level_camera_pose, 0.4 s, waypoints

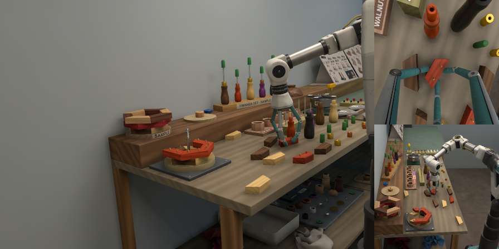R 371 384 1282, 14 99 8, 49 0 -87, 37, tips 0 -29 199, 19 14 198, -19 13 199. Base. Camera 403, -2 22 98, 100 7 0
R593596571514599508549500413037t500500500i500500500m500500500 B500500500

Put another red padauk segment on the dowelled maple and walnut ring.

R583588568511599511572500431022t500510498i499493499m502493499
